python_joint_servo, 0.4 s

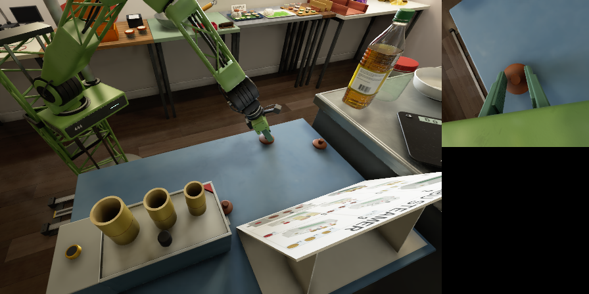R joints -14 46 95 55 14 -73, 989 289 942, 43 31 -85, 59 -80 0, 35. Torso joints 652. Base. Camera 1141 -322 1508, -37 58 -72, 85 53 -1
arm.servo_j([-0.252, 0.805, 1.664, 0.952, 0.245, -1.268])
arm.gripper.move(0.035)
torso.move(0.652)
base.move(0.000, 0.000, 0.000)

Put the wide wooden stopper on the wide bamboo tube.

arm.servo_j([-0.252, 0.804, 1.665, 0.955, 0.245, -1.271])
arm.gripper.move(0.001)
